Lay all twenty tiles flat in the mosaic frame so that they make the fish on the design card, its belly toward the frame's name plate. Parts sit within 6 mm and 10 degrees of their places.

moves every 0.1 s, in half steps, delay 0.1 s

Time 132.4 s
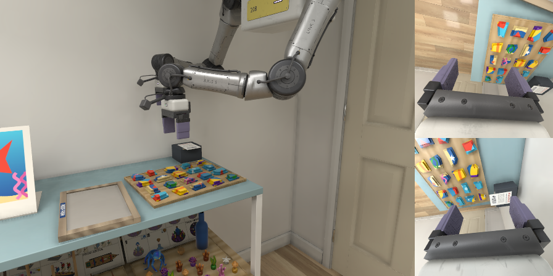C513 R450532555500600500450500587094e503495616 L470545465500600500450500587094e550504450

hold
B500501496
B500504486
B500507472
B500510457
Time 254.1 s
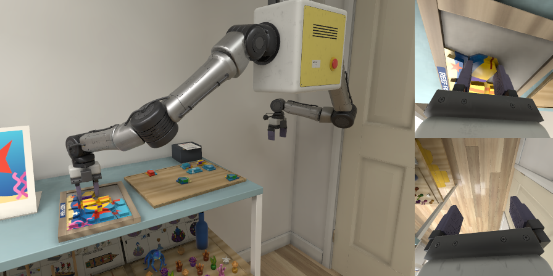C513 R593589625500600500578500563094e662551582 L390600475500600500588500548043e459531437

hold
hold
L500502500500500500510
L500502500500500500504
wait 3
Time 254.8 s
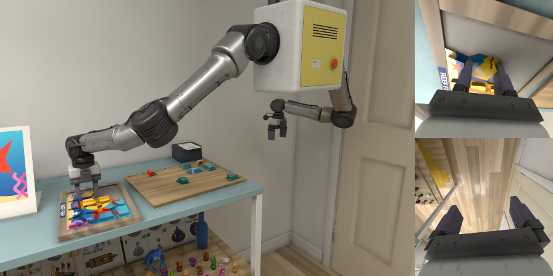C513 R593589625500600500578500563094e662551582 L390600475500600500588500548043e459532437

L500500500
hold
hold
L500476500
L506454501500504500500
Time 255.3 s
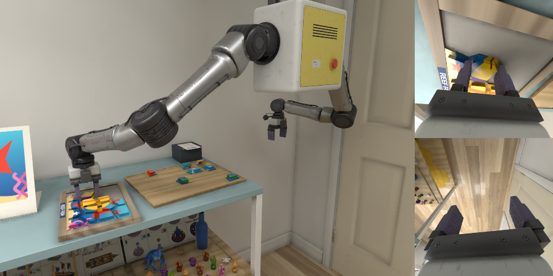C513 R593589625500600500578500563094e662551582 L390600475500600500588500548047e459532437

L533458510500526500500
L568480524500550500503
L601496534500572500500
L620500543499586498500
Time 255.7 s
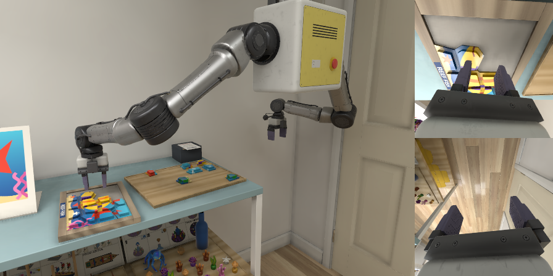C513 R593589624500600500578500563094e662551582 L397593477499600500595500531047e461528429

L626500545499592498500
L626500545502594499500
L629502546500594497500
L629502546500594497500
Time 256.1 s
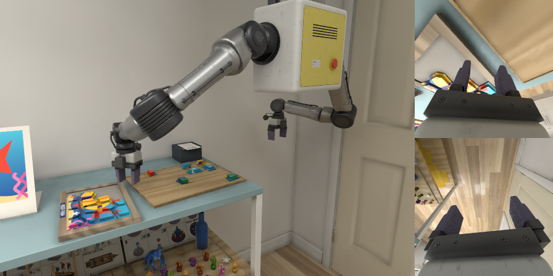C513 R593589625500600500578500563094e662551582 L426593488499600500591501458050e464523420

L629502546502594499500e503504500
L624502542502592499500e506516508
L602504536499574498500
L572506526500554500500
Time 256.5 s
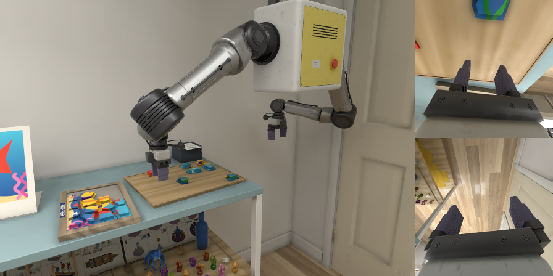C513 R593589624500600500578500563094e662551582 L453593498500600500544500410050e464523420

L538512514502528499500
L514516505
L501514502
L498510501500500500500
